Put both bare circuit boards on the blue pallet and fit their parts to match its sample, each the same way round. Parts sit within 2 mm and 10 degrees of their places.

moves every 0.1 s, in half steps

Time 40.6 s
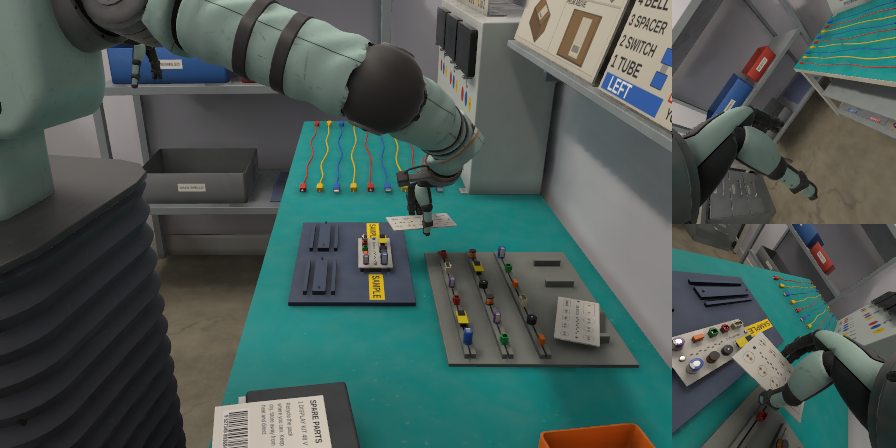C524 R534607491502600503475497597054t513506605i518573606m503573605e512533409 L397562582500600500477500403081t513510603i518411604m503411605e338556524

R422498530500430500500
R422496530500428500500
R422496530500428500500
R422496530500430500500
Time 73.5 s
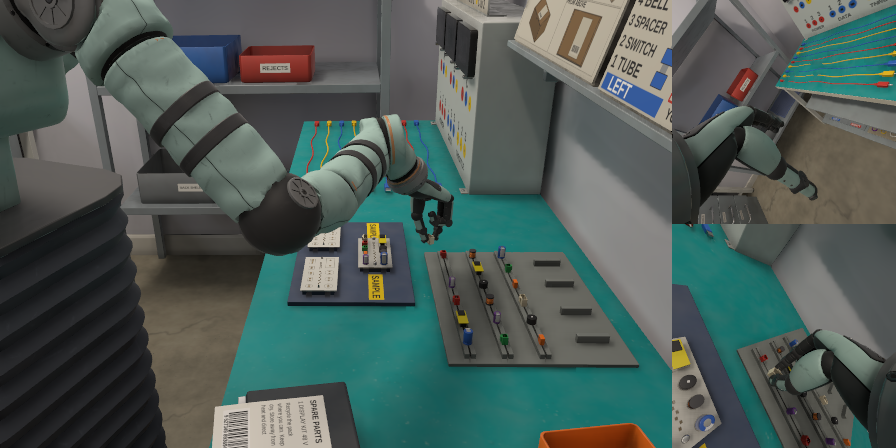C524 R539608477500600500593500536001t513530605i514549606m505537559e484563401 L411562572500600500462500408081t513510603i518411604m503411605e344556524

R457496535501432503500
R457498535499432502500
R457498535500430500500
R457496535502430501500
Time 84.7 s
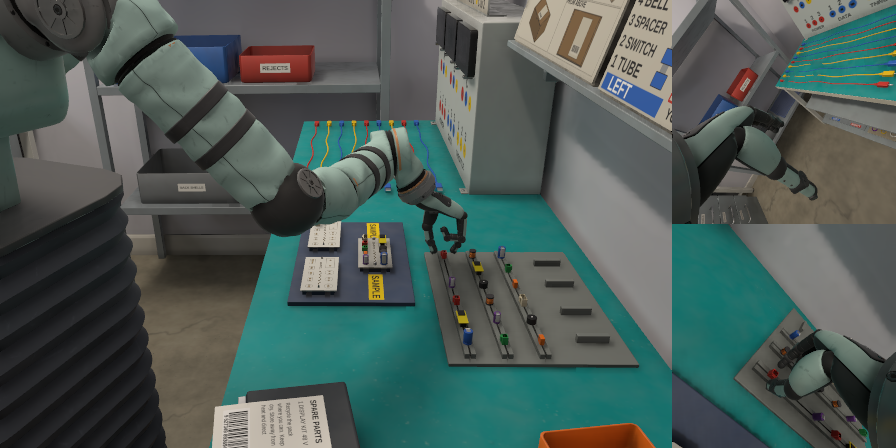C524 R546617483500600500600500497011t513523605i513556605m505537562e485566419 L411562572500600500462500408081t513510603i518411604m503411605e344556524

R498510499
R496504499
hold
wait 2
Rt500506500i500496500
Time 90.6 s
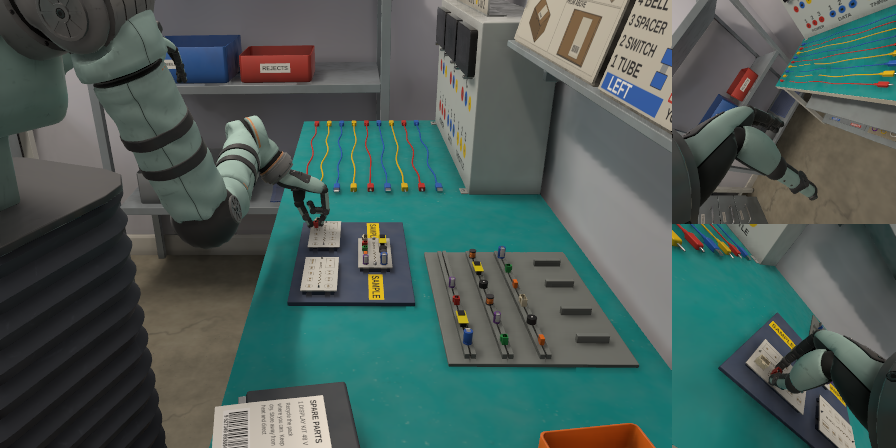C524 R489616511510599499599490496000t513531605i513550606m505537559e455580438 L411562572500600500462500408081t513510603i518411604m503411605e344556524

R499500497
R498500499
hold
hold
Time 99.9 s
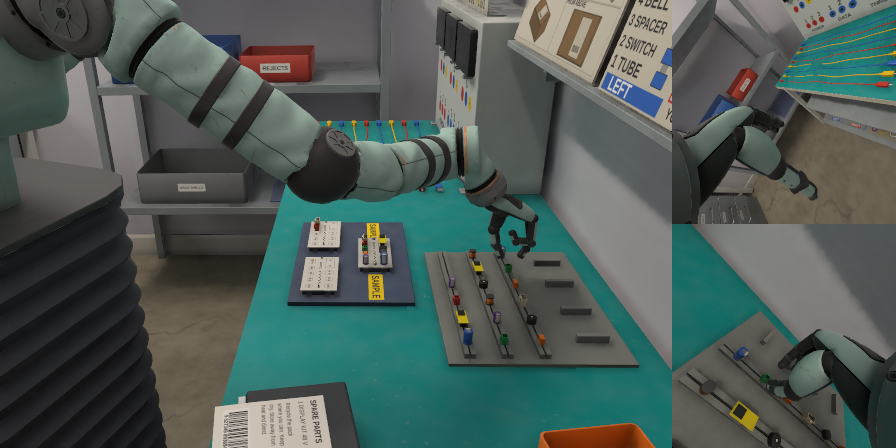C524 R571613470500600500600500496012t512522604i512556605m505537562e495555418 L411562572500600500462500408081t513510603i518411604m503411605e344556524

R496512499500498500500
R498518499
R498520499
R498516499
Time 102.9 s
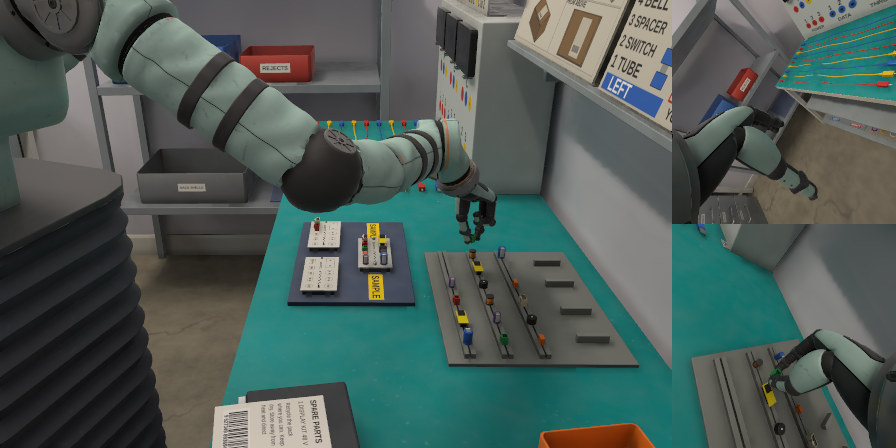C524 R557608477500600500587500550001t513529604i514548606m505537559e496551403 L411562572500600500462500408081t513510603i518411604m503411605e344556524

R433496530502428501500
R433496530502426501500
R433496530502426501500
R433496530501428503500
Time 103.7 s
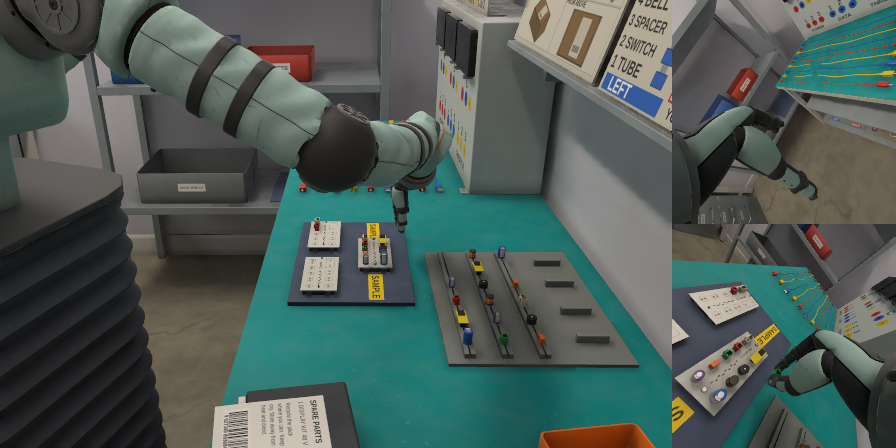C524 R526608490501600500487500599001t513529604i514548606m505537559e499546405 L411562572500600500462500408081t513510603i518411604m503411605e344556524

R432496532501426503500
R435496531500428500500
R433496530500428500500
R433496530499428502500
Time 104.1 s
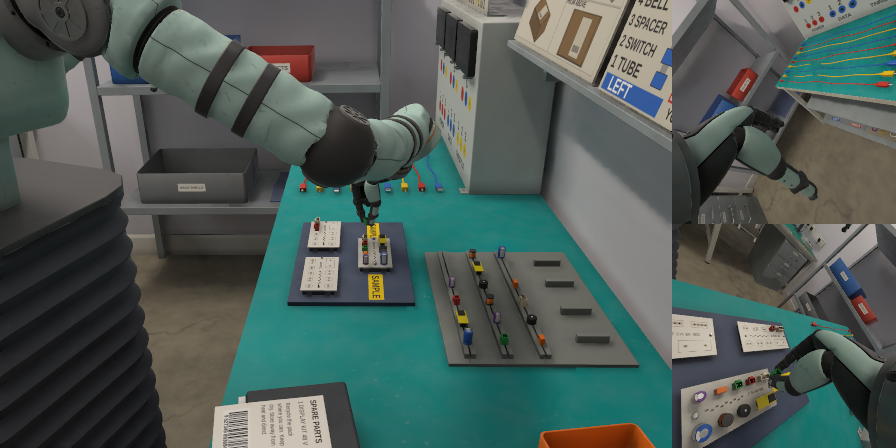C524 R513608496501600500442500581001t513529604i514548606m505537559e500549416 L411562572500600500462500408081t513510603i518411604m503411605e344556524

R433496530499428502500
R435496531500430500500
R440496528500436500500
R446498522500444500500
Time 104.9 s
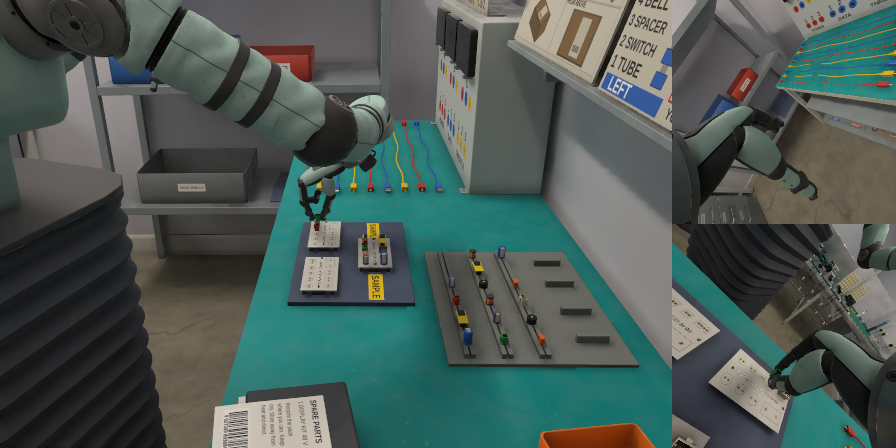C524 R490612507500600500400500505001t513529604i514548606m505537559e495552441 L411562572500600500462500408081t513510603i518411604m503411605e344556524

R494522500
R498512499
R499502497
hold
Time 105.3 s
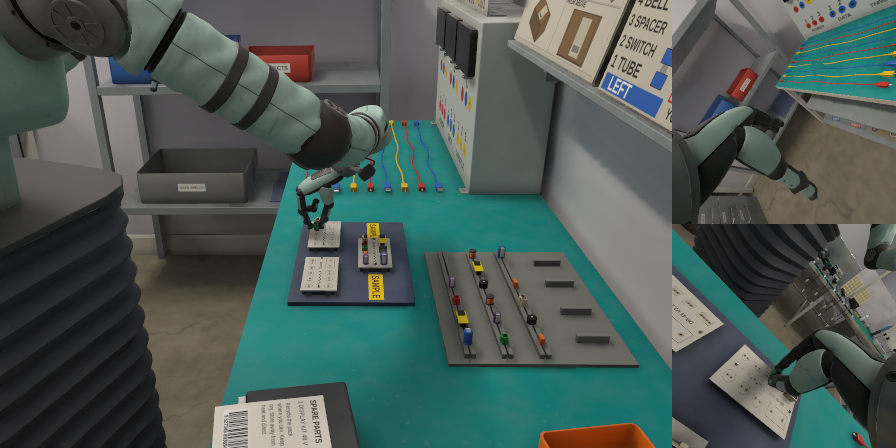C524 R489615507500600500400500503001t513529604i514548606m505537559e494553442 L411562572500600500462500408081t513510603i518411604m503411605e344556524

hold
hold
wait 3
R498498499500502504500
R500498500501504509500
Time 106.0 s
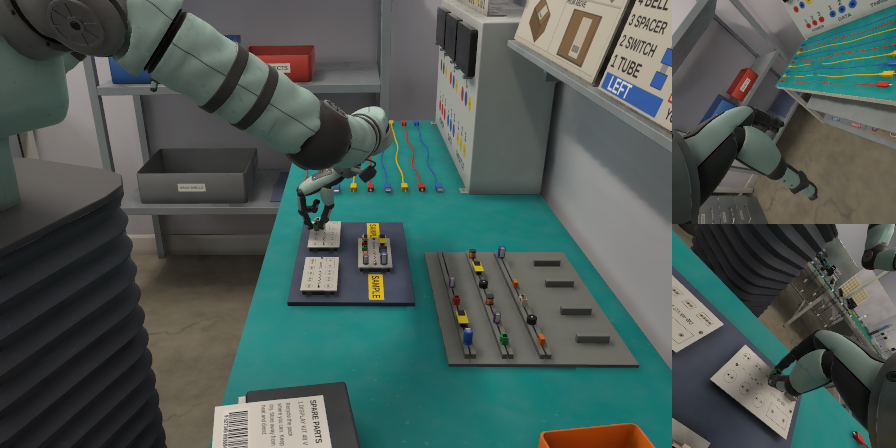C524 R489616507497600500400497504001t513529604i514548606m505537559e493553442 L411562572500600500462500408081t513510603i518411604m503411605e344556524

R500496500501502509500
R499496497500502506500
R496498499
R498500499
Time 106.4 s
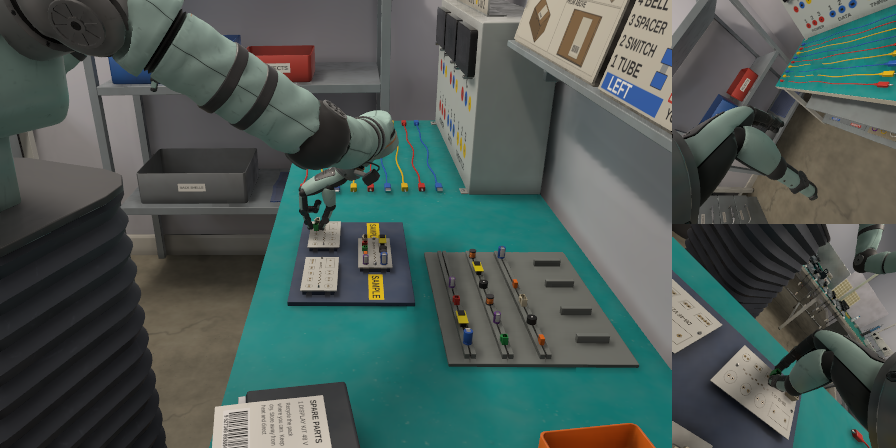C524 R490616507493600500400493506001t513529604i514548606m505537559e493554443 L411562572500600500462500408081t513510603i518411604m503411605e344556524

R498500499
R496500499
R496500499
R498500499
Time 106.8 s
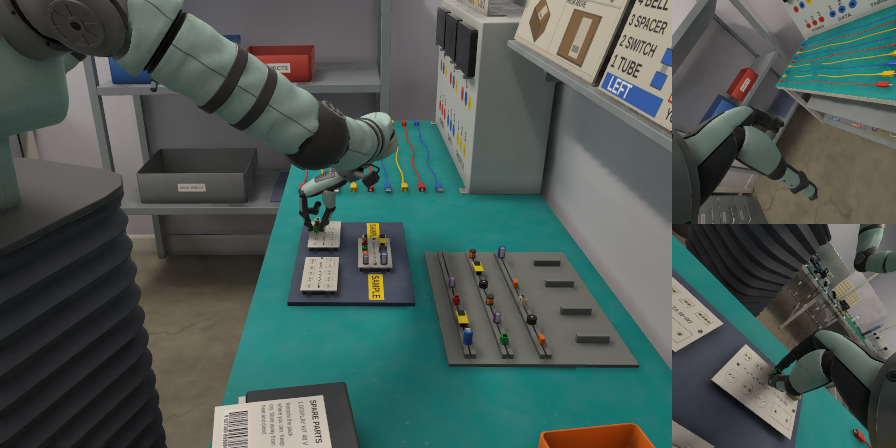C524 R489617507493600500400493506001t513529604i514548606m505537559e493554443 L411562572500600500462500408081t513510603i518411604m503411605e344556524

R498500499
hold
hold
hold
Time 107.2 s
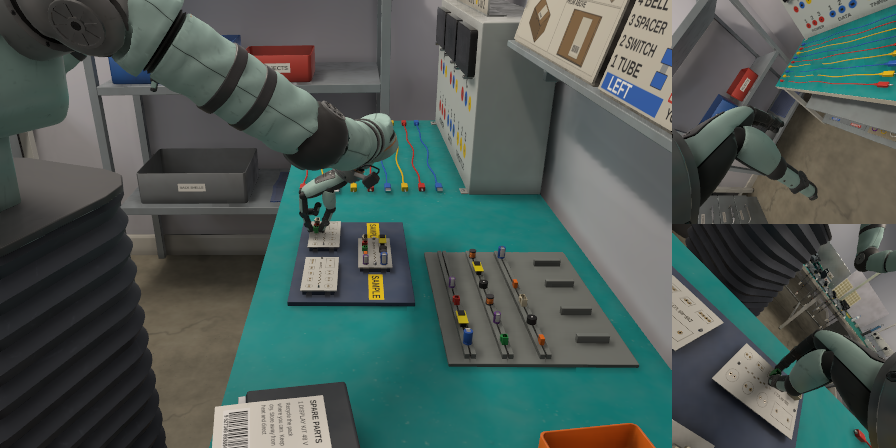C524 R490617507493600500400493506001t513529604i514548606m505537559e492554444 L411562572500600500462500408081t513510603i518411604m503411605e344556524

hold
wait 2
R498498499
R498500499
hold
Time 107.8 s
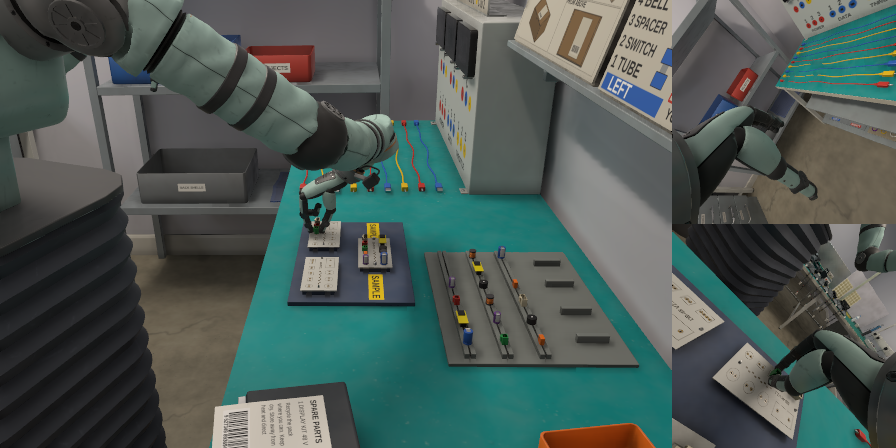C524 R490618507493600500400493505001t513529604i514548606m505537559e492554444 L411562572500600500462500408081t513510603i518411604m503411605e344556524

hold
hold
hold
Rt501502499i500498499
Rt501500500i500499500
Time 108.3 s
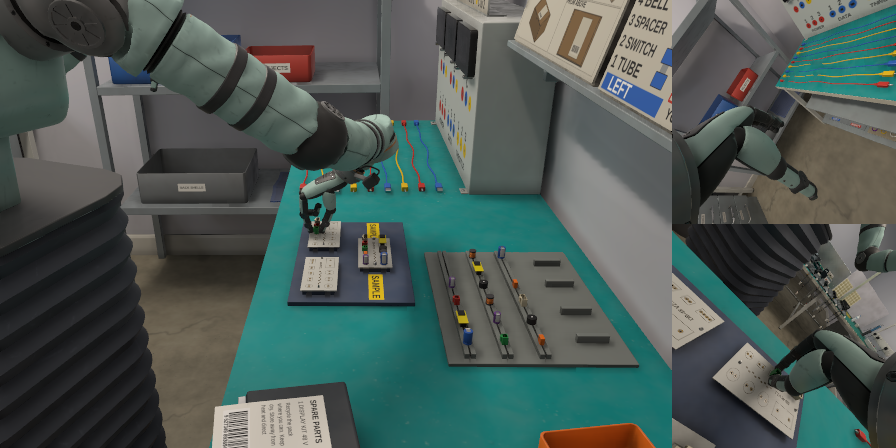C524 R490618507493600500400493506001t513529604i514548606m505537559e492554444 L411562572500600500462500408081t513510603i518411604m503411605e344556524

Rt500499500i500501500
Rt500498500i500502500
Rt500497500i500503500
Rt500497500i500503500
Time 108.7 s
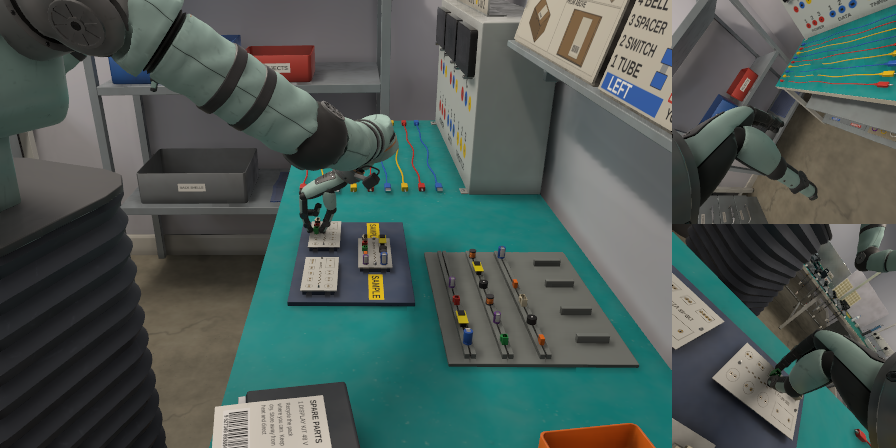C524 R490618507493600500400493506004t513527604i513549606m505537559e492554444 L411562572500600500462500408081t513510603i518411604m503411605e344556524

Rt499494500i499507500m500500501
Rt499494500m500500502
Rt499495500i499504500m500499503
R497498497t500496500
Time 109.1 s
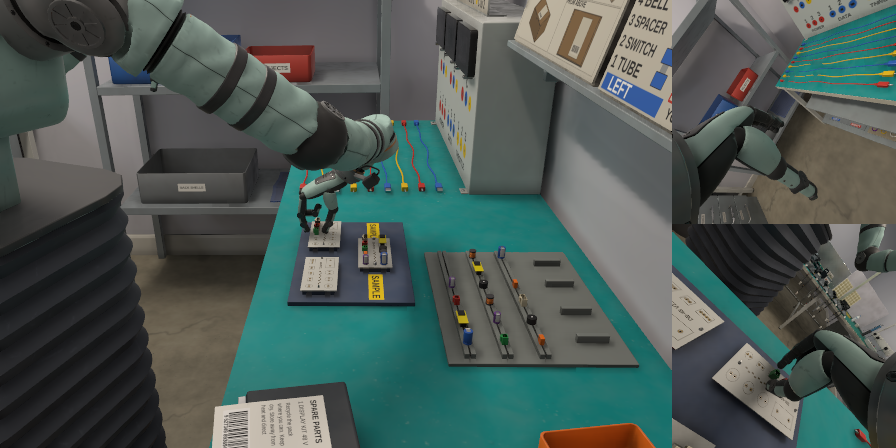C524 R490618507493600500400493506012t513522604i513556606m506537560e492554444 L411562572500600500462500408081t513510603i518411604m503411605e344556524

R497492497t500497500
R498482499m500500501
R501470498500502500500t500501500
R502460494500506500500t500503500
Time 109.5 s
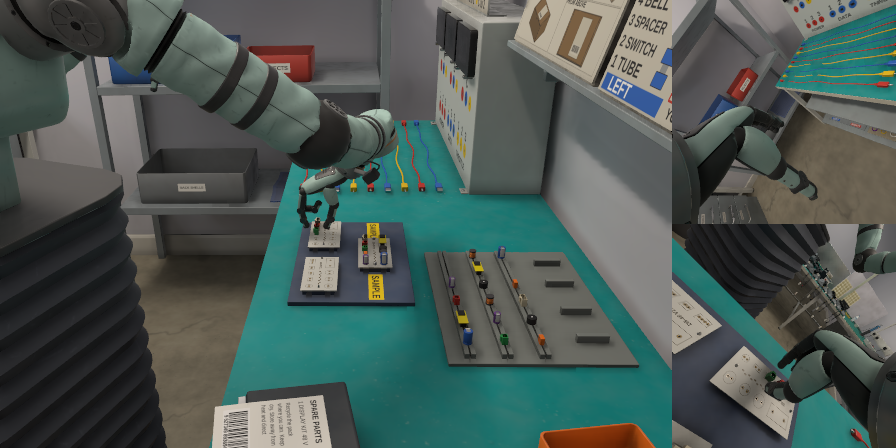C524 R490615507493600500400493506015t512519604i513556606m506536562e494553442 L411562572500600500462500408081t513510603i518411604m503411605e344556524

R511460489500516500500
R524470481500530500500
R538482474500544500500t500501500
R548490465500556500500t500501500
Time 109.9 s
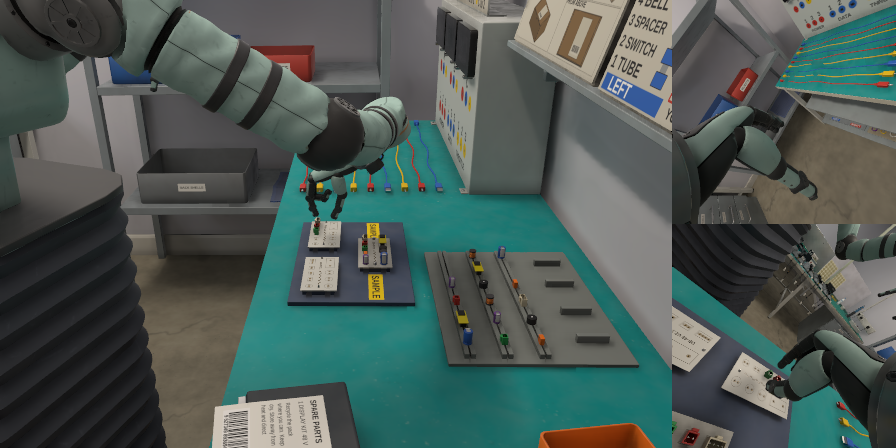C524 R496608503494600501404494528012t513522604i513556606m506536562e498551432 L411562572500600500462500408081t513510603i518411604m503411605e344556524

R555494461501564498500
R558496460501566498500
R555498461500566500500
R557498462498568499500
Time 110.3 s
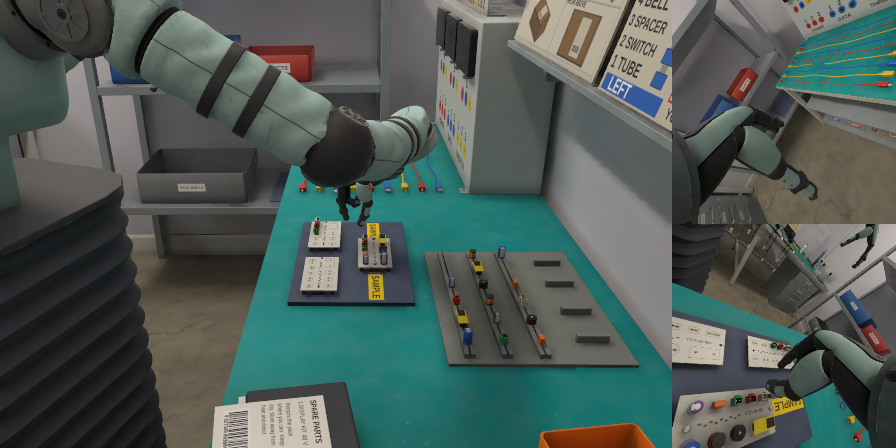C524 R509608495496600504430494571011t513522604i513556606m506536562e499549415 L411562572500600500462500408081t513510603i518411604m503411605e344556524

R558496460499568497500
R558496460499568497500e491494441
R558498460500568500500e490492447
R558498460500568500500e494484453
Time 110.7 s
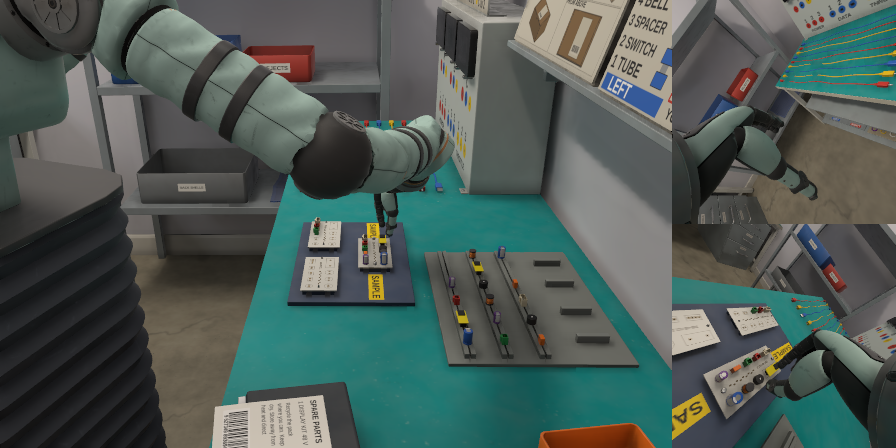C524 R521608488498600503469496595011t513522604i513556606m506536562e498547401 L411562572500600500462500408081t513510603i518411604m503411605e344556524

R557496462499568497500e498480461
R557496462499568497500e499480468
R557498462498568499500e499484476
R557498462498568499500e496494483
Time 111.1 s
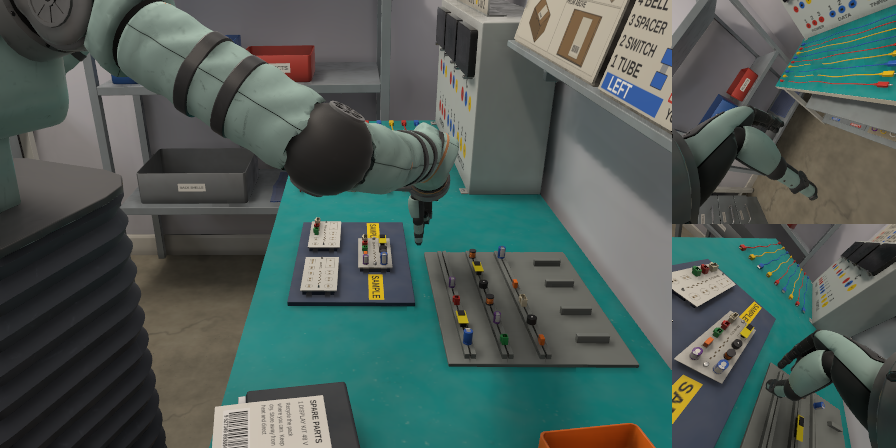C524 R536608478500600503528497596011t513522604i513556606m506536562e498542393 L411562572500600500462500408081t513510603i518411604m503411605e344556525

R558496460498568499500e489508489
R558496460498568499500e486522497
R558498460498568499500
R558498460497570501500
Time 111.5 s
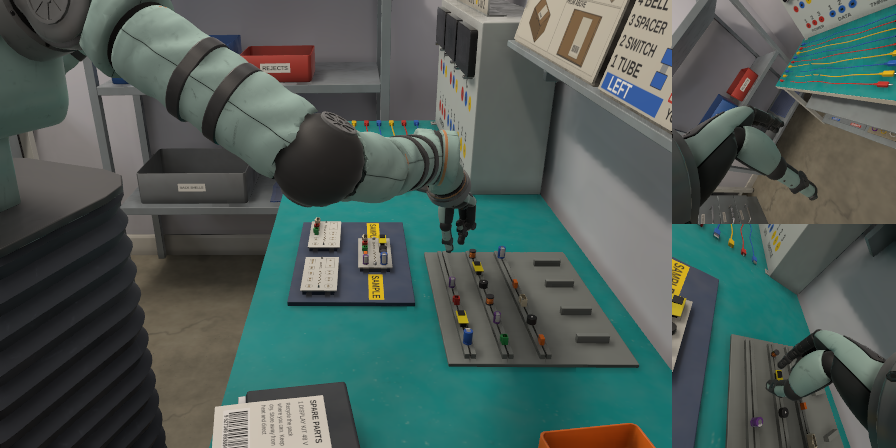C524 R550608470501600502572498569011t513522604i513556606m506536562e495546392 L411562572500600500462500408081t513510603i518411604m503411605e344556525

R557498462497568501500
R557498464498566499500
R552498464498562499500
R544500468497556501500
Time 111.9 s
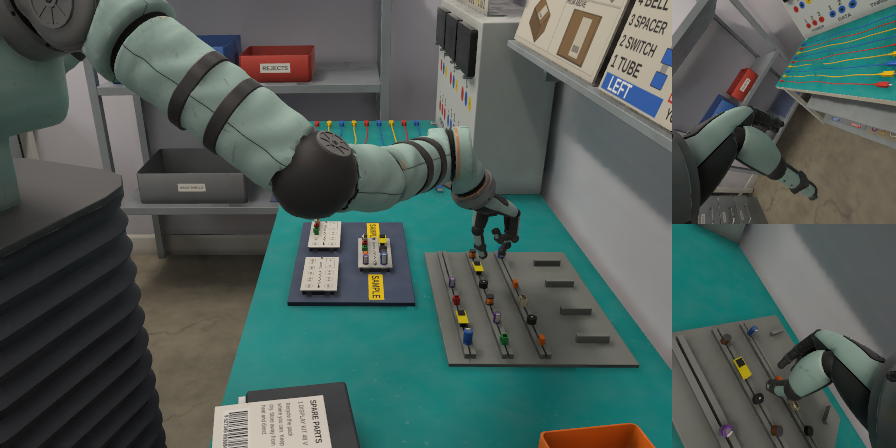C524 R563608462500600502597499526011t513522604i513556606m506536562e494551397 L411562572500600500462500408081t513510603i518411604m503411605e344556525

R535506475496546500500
R527512480496536500500
R516516487498524499500
R507516494
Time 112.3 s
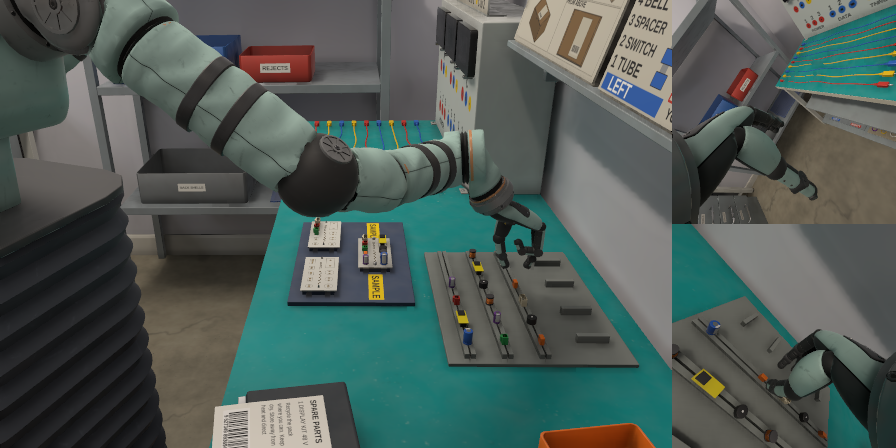C524 R570611457500600501600500498011t513522604i513556606m506536562e494554405 L411562572500600500462500408081t513510603i518411604m503411605e344556525

R499510497
R496502499
R496498500500500500500
R497496501
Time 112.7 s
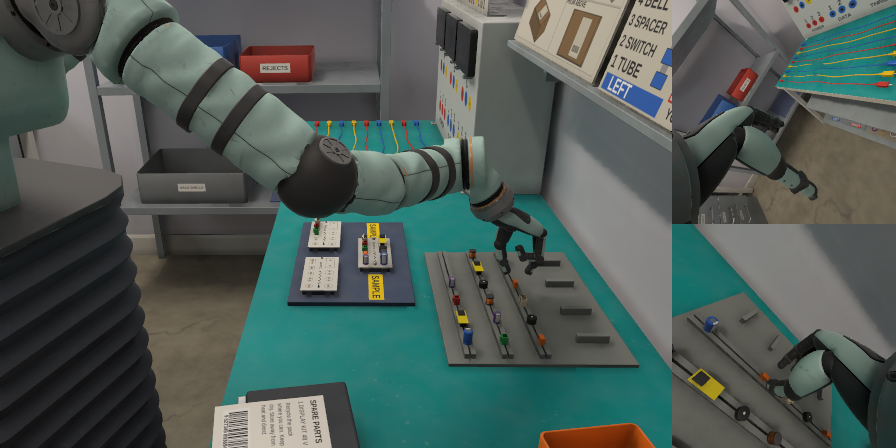C524 R570613457500600500600500497011t513522604i513556606m506536562e494554406 L411562572500600500462500408081t513510603i518411604m503411605e344556524

hold
hold
hold
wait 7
R496504499
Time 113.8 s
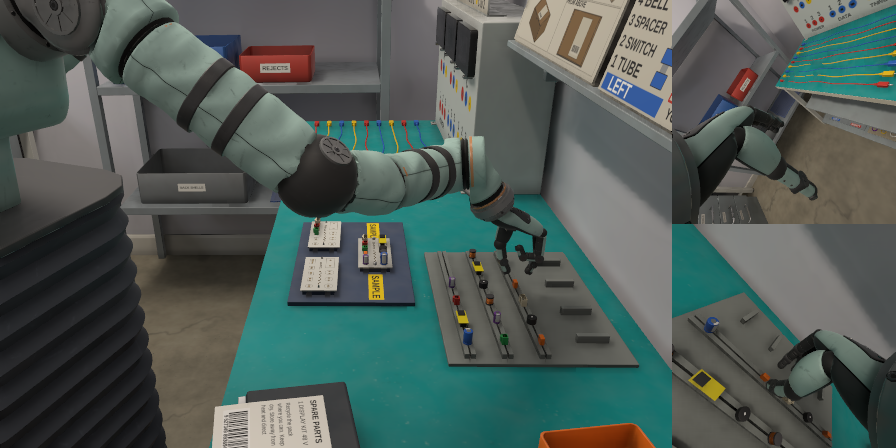C524 R571613457500600500600500497011t513522604i513556606m506536562e494554406 L411562572500600500462500408081t513510603i518411604m503411605e344556525

R496512499
R498518499
R498518499
R498514499
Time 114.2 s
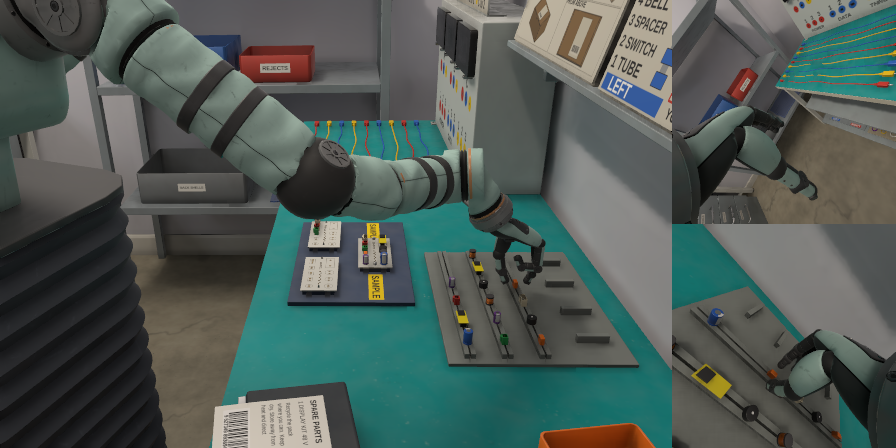C524 R571618457500600500600500497011t513522604i513556606m506536562e494556408 L411562572500600500462500408081t513510603i518411604m503411605e344556525

R498510499
R496504499
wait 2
R498496499
Rt500502500i500495499
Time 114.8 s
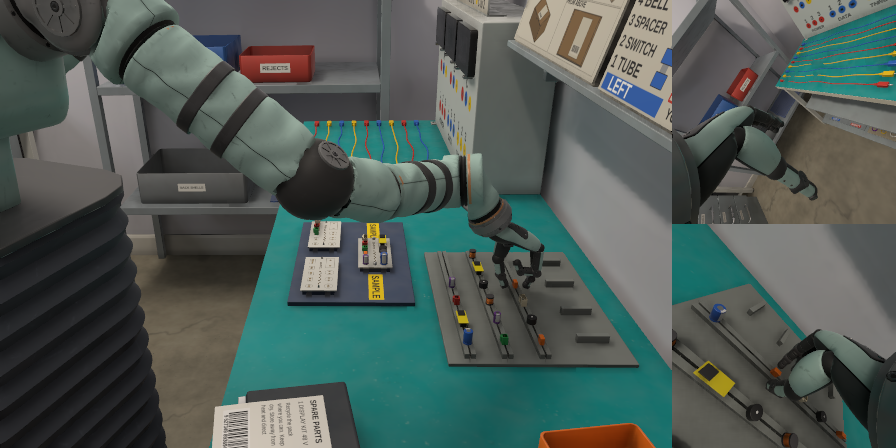C524 R570619457500600500600500497011t513522604i513556606m506536562e493556408 L411562572500600500462500408081t513510603i518411604m503411605e344556525

Rt500504500i501493500
Rt500504500
R498494499t500504500i501495500
Rt500504500i501494500
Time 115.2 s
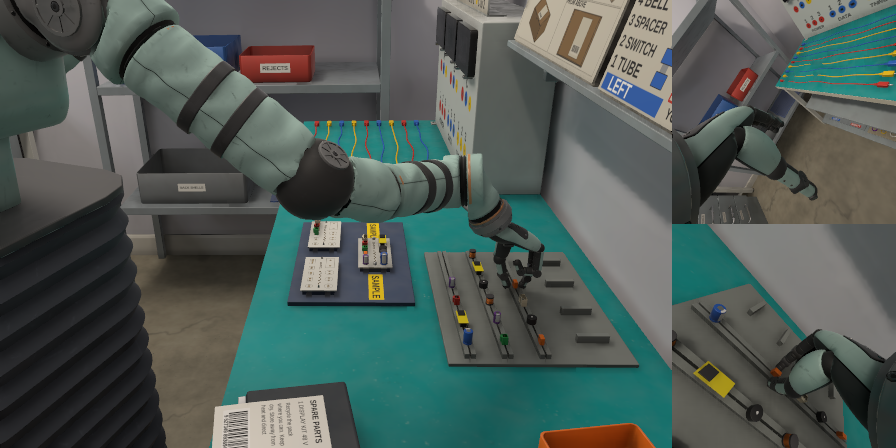C524 R570619457500600500600500497005t513526604i513550606m506536562e493556409 L411562572500600500462500408081t513510603i518411604m503411605e344556525

Rt500504500i501494500
R498496499t500504500i501494499
Rt499504500i500495499
Rt500502500i500496499
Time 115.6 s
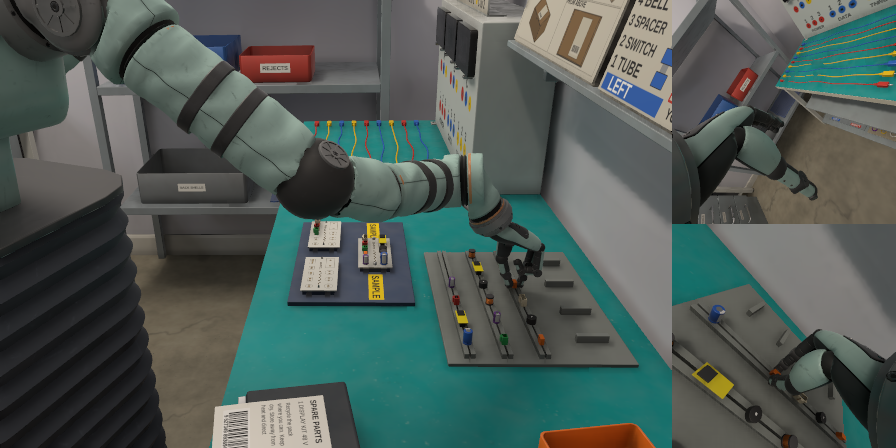C524 R571619457500600500600500497000t513529605i514545606m506536562e493556409 L411562572500600500462500408081t513510603i518411604m503411605e344556525

Rt500503499i500495499m500500498
R498496499
R496488499m500500497
R496478499
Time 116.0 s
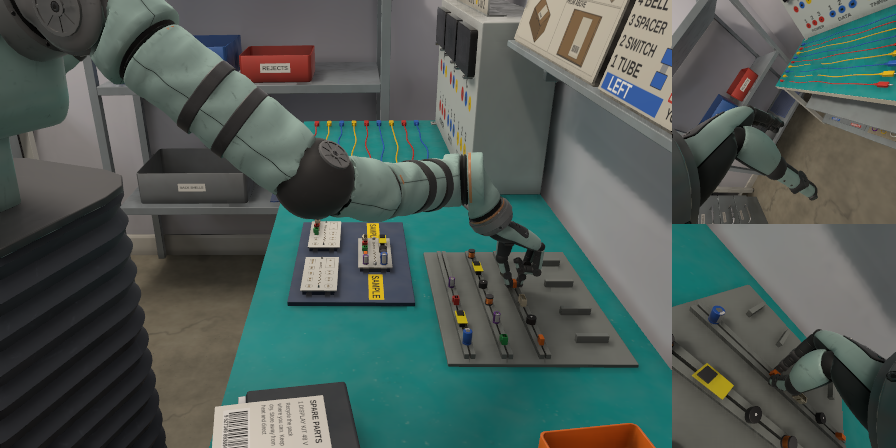C524 R571618457500600500600500497000t513529605i514544606m506536560e493556408 L411562572500600500462500408081t513510603i518411604m503411605e344556525

R494464500
R488456504
R471458515
R450466526
